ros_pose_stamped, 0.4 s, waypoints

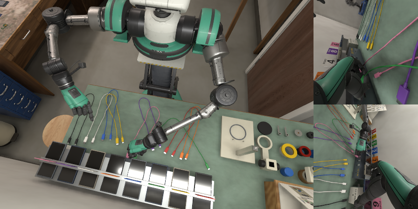R 473 -278 238, 35 -16 -92, 43 90 0, 72, tips 15 -12 123, 15 105 124, 6 44 74, -10 40 66, -22 38 60. L 585 -25 33, 50 -3 -86, 1 100 -3, 0, tips 18 -37 106, 19 -57 108, 7 -44 74, -10 -40 66, -22 -39 60. Base. Camera 671 110 909, -41 -9 -91, -20 98 0
right_pose: {position: {x: 0.4729, y: -0.2778, z: 0.2375}, orientation: {x: 0.216, y: 0.957, z: -0.040, w: 0.189}}
right_gripper: {position: 0.0718}
right_thumb: {thumb_x: 0.0151, thumb_y: -0.0123, thumb_z: 0.1230}
right_index: {index_x: 0.0151, index_y: 0.1054, index_z: 0.1237}
right_middle: {middle_x: 0.0060, middle_y: 0.0437, middle_z: 0.0743}
right_ring: {ring_x: -0.0099, ring_y: 0.0400, ring_z: 0.0658}
right_little: {little_x: -0.0216, little_y: 0.0384, little_z: 0.0602}
left_pose: {position: {x: 0.5854, y: -0.0245, z: 0.0331}, orientation: {x: 0.000, y: 0.965, z: -0.016, w: 0.261}}
left_gripper: {position: 0.0000}
left_thumb: {thumb_x: 0.0184, thumb_y: -0.0374, thumb_z: 0.1065}
left_index: {index_x: 0.0185, index_y: -0.0565, index_z: 0.1078}
left_middle: {middle_x: 0.0066, middle_y: -0.0441, middle_z: 0.0739}
left_ring: {ring_x: -0.0096, ring_y: -0.0403, ring_z: 0.0661}
left_little: {little_x: -0.0215, little_y: -0.0392, little_z: 0.0597}
base: {forward: 0.0000, left: 0.0000, turn_left: 0.000}

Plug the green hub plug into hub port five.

right_pose: {position: {x: 0.4751, y: -0.2775, z: 0.2356}, orientation: {x: 0.216, y: 0.957, z: -0.041, w: 0.188}}
right_thumb: {thumb_x: 0.0149, thumb_y: -0.0120, thumb_z: 0.1231}
right_index: {index_x: 0.0154, index_y: 0.1057, index_z: 0.1242}
right_middle: {middle_x: 0.0059, middle_y: 0.0439, middle_z: 0.0740}
right_ring: {ring_x: -0.0099, ring_y: 0.0400, ring_z: 0.0664}
right_little: {little_x: -0.0214, little_y: 0.0384, little_z: 0.0601}
left_pose: {position: {x: 0.5972, y: -0.0221, z: 0.0331}, orientation: {x: -0.002, y: 0.964, z: -0.015, w: 0.264}}
left_gripper: {position: 0.0057}
left_thumb: {thumb_x: 0.0088, thumb_y: -0.0325, thumb_z: 0.1079}
left_index: {index_x: 0.0164, index_y: -0.0622, index_z: 0.1102}
left_middle: {middle_x: 0.0066, middle_y: -0.0432, middle_z: 0.0741}
left_ring: {ring_x: -0.0096, ring_y: -0.0395, ring_z: 0.0660}
left_little: {little_x: -0.0212, little_y: -0.0388, little_z: 0.0598}
